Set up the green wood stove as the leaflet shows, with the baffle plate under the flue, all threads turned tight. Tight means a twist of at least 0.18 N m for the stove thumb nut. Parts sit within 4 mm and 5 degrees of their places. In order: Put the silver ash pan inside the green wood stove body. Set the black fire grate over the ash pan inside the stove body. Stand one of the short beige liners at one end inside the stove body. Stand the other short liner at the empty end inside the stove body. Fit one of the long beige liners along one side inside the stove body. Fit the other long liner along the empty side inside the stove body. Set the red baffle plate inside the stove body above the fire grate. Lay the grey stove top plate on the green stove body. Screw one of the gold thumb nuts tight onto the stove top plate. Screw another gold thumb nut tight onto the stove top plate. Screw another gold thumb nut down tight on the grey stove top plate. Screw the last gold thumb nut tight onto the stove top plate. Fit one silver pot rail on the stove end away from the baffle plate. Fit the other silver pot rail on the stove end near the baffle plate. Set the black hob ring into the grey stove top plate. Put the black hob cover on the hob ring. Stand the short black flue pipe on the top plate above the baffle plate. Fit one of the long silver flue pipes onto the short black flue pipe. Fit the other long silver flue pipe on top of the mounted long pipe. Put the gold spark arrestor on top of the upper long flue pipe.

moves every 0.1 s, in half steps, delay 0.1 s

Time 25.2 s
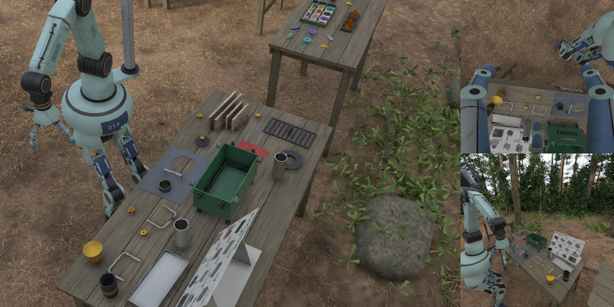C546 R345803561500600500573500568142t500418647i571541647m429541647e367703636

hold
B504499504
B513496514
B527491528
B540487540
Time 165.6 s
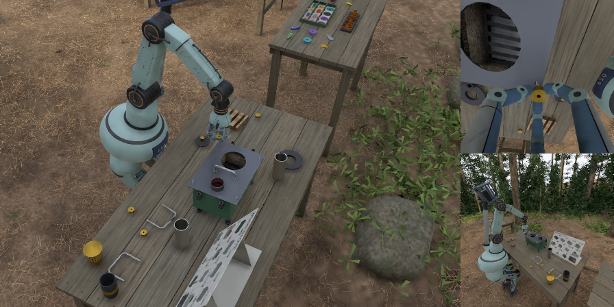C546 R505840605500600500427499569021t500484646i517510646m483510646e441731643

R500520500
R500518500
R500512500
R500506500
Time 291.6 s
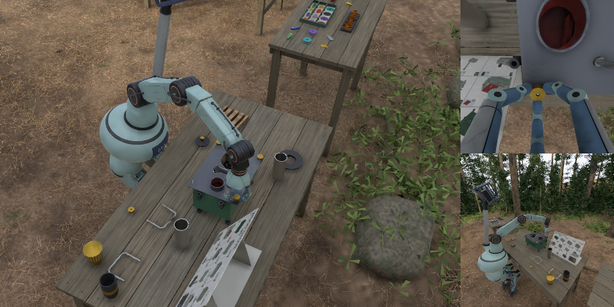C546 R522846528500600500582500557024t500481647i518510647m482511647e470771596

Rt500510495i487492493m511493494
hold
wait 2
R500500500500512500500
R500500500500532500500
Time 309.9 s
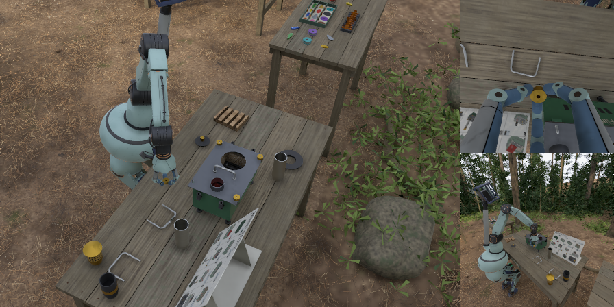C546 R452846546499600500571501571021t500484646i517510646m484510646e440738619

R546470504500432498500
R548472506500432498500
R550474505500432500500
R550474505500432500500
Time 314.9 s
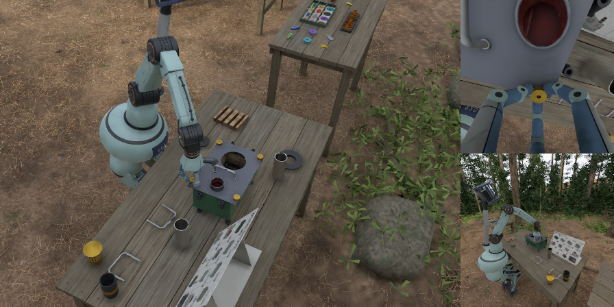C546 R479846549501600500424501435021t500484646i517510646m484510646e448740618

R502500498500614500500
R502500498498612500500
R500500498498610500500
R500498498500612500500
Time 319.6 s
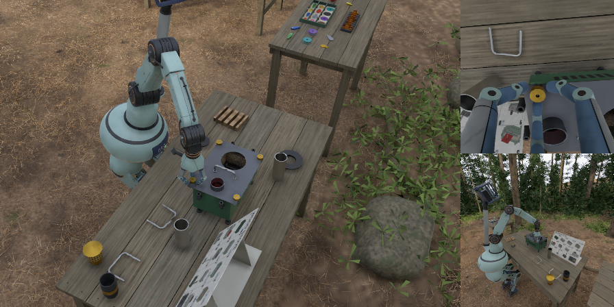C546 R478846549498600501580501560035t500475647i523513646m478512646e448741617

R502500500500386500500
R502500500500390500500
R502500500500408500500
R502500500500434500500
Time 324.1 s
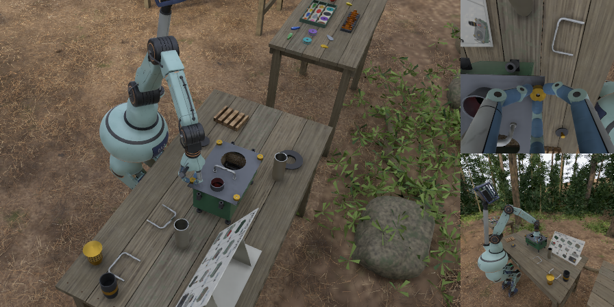C546 R478846549499600499441501581021t500483646i517510646m483509646e448741618

Rt500506498i492496497m508495496
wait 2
Rt500503498i496498498m504497498
Rt500500499i499500500m501500500
Rt500498500i502501500m498501500
R500498500t500496500i503502500m496502500
Rt500493500i505503500m495503500
hold
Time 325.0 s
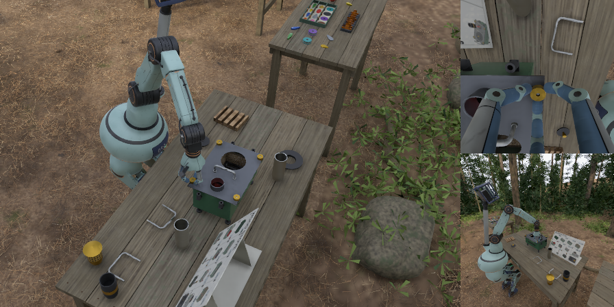C546 R479846549499600499442501581026t500480647i519511647m482511647e448740619

Ri502501500m498501500
Rt500499500
R500500500500488500500
R500500500500466500500
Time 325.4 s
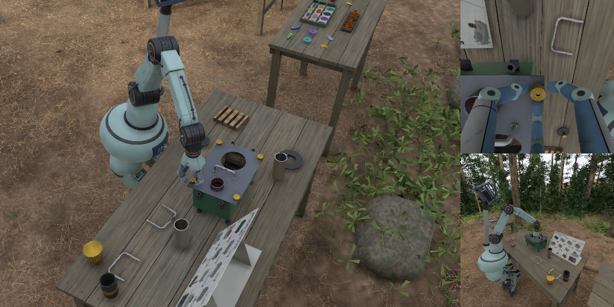C546 R478846549499600499441501581035t500474646i523513647m478513647e448740619

R500500502500436500500
R500500502500410500500
R500500500500394498500
R498500500500388498500
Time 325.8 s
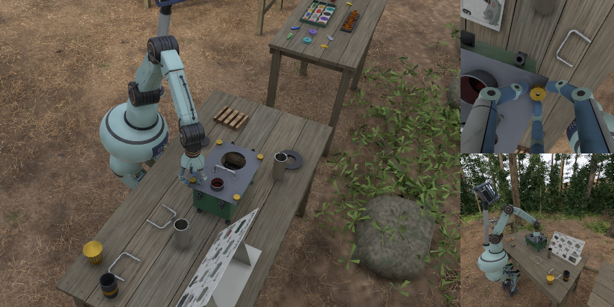C546 R479846549500600498412501548035t500474646i523513647m478513647e448740619

R498500500500388500500
R500500500500386500500
R500500500500388500500
R500500500500386500500
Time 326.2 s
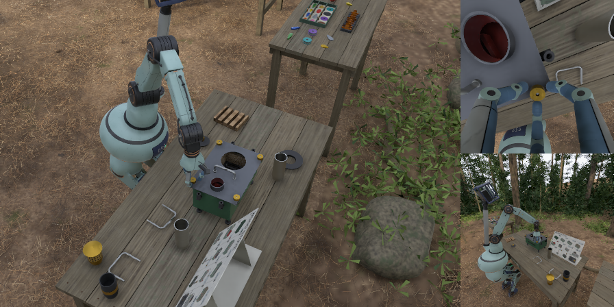C546 R478845549501600499405501468035t500474646i523513647m478513647e447740619

R500500500500386500500
R500500500500390500500
R498500500500390500500
R498500500502388500500
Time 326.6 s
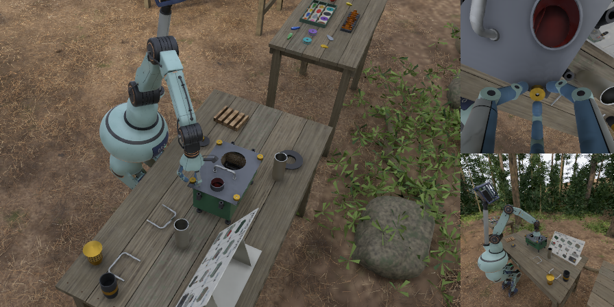C546 R478845549502600500471501404035t500474646i523513647m478513647e447740618

R500500500502386500500
R500500500500388500500
R500500500500388500500
R500500500500388500500
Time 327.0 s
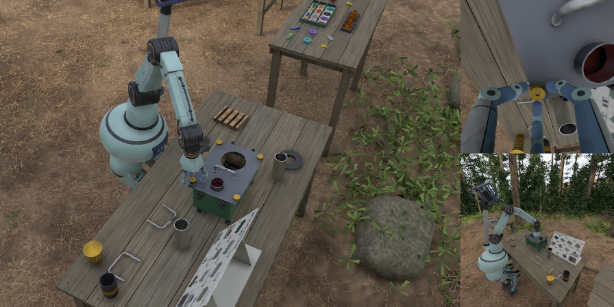C546 R478845549501600502543501410035t500474646i523513647m478513647e448741618

R500502500500386500500
R500500500500386500500
R500500500500388500500
R500500498500388500500
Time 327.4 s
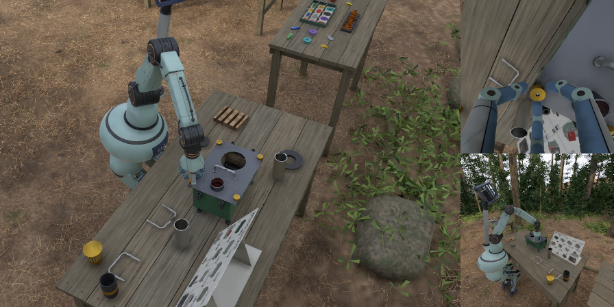C546 R478846549499600502596501472035t500474646i523513647m478513647e448741617

R500500498500386500500
R502500500500388500500
R502500500500388500500
R500500500500388500500
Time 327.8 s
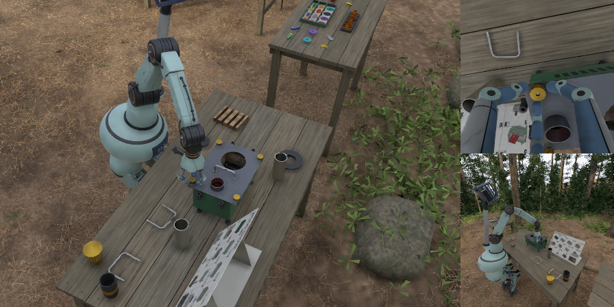C546 R478846549498600501585501553035t500474646i523513647m478513647e448741618

R500500500500386500500
R500500500500388500500
R500500500500402500500
R500500500500424500500
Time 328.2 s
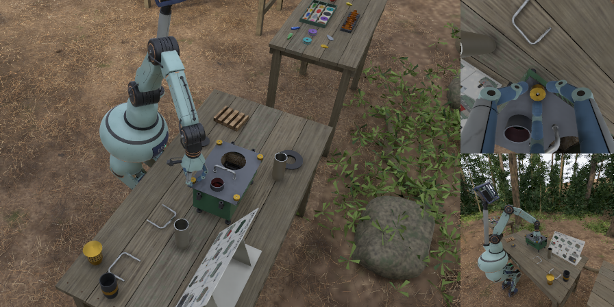C546 R478846549498600499517501598035t500474646i523513647m478513647e448741618

R500500500500450500500
R500500500500478500500
hold
hold
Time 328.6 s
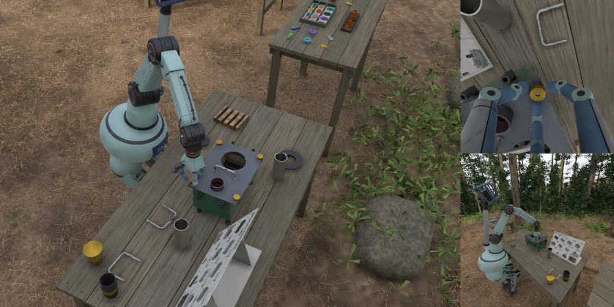C546 R478846549499600499478501597035t500474646i523513647m478513647e448741618

Rt500505500i495497500m504498500
hold
Rt500505500i495497500m504497500
Rt500505500i495497500m504497500
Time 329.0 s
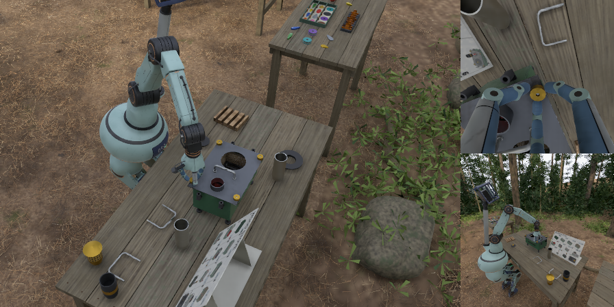C546 R478846549499600499478501598028t500479646i519511647m481511647e448741618

Rt500505500i499500500m504497500
Rt500505500m501500500
Rt500503498i494497497m505498497
Rt500506497i489493495m509495495
Ri488493495m510494495
Ri490494495m509495496
R500500500500504500500t500506497
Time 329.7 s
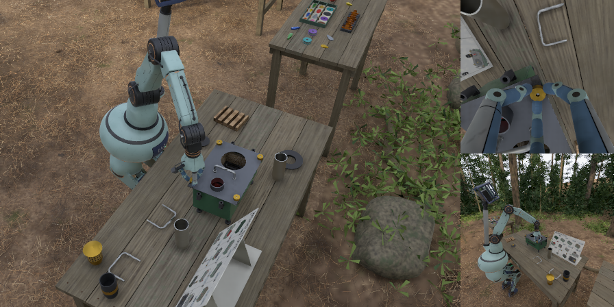C546 R478846549499600499478501598022t500482646i517510647m483509646e448741618

R500500500500524500500
R500498500500548500500
R500498500500576500500
R500500500500600500500
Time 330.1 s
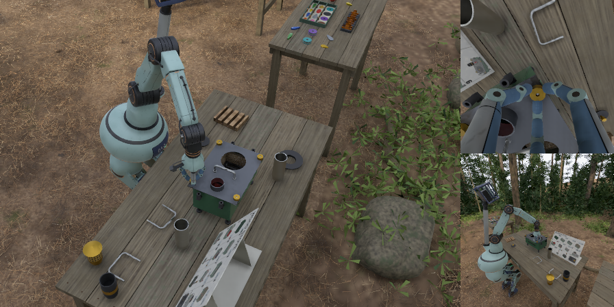C546 R478846549499600499496501600022t500482646i517509647m484510646e448741618

R500498500500610500500
R500498500500612500500t500507497i488495495m509493496
R500500500500612500500t500509496i486495494m511493495
R500498500500612500500m511492494
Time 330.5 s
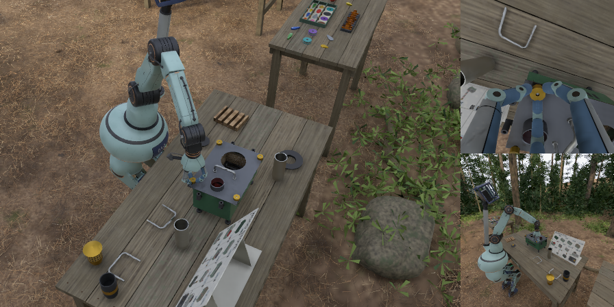C546 R478846549498600500568501573022t500482646i517509647m484510646e448741618

R500498500500614500500
R500498500500614500500
R500498500500612500500
R500498500500614500500
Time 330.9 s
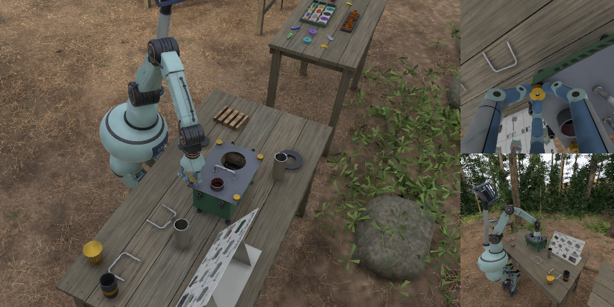C546 R478846549499600502600501499021t500482646i517509647m484509646e448741617

R500498500500612500500
R500498500500616500500
R500498502500614500500
R500498500500612500500
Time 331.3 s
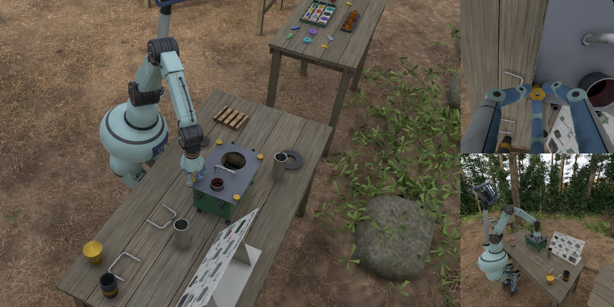C546 R478846549500600502565501424021t500482646i517509647m484509646e448741617

R500498500500614500500
R500498500500612500500
R502498500500614500500
R502498500500612500500
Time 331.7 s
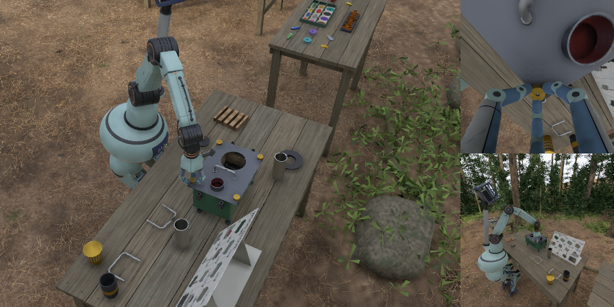C546 R478846549502600501487501401021t500482646i517509647m484509646e447741618

R500498500500612500500
R500498500500612500500
R502498500500612500500
R502498500500612500500
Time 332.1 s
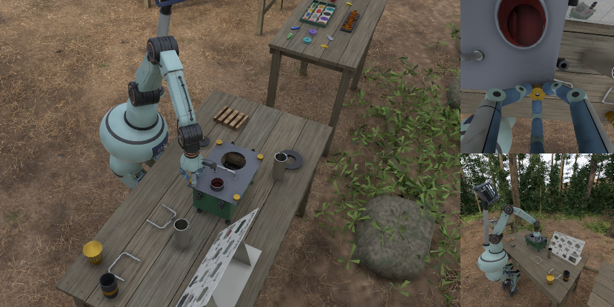C546 R478846549502600500417501444021t500482646i517509647m484509646e447740618

R500498500500614500500
R500498500500612500500
R500498500500614502500
R500498500500610502500
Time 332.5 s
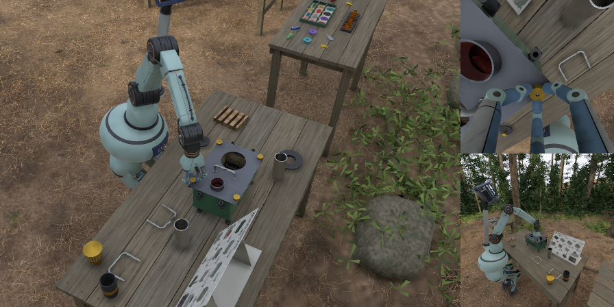C546 R478846549501600499406501534021t500482646i517509647m484509646e447740619

R500498500500588500500
R500498500498562500500
R500498500500536500500t500508496i488496494m509493495
Rt500506497i490497496m507494496
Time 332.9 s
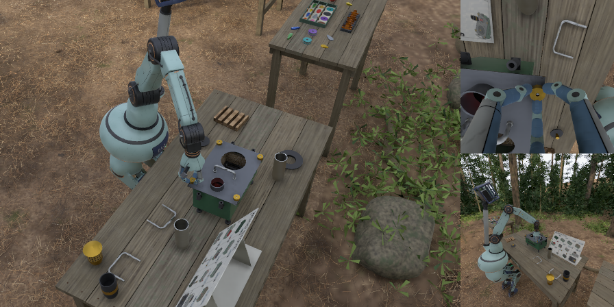C546 R478846549499600498440501580021t500482646i517509647m484509646e448740619

hold
hold
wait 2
R502496500
hold
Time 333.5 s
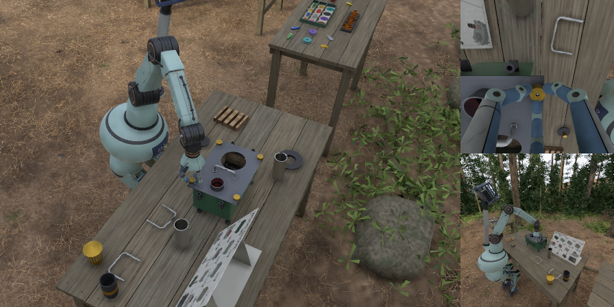C546 R478846549499600499442501582022t500482646i517510647m483509646e448740619

hold
Rt500505498i491496496m507495497
Rt500502499i497499499m502498499
Rt500499500i501501500m499501500
Rt500497500i503502500m497501500
Rt500495500i504502500m496502500
Rt500494500i504502499m496503500
Rt500496500
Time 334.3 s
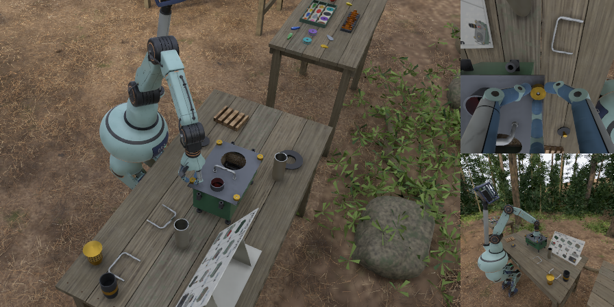C546 R479845549499600499442501582028t500479646i520512647m481510647e448740619

hold
R498500500500496500500i501500500
R498500500500478500500i499500500
R500500500500454500500i499500500
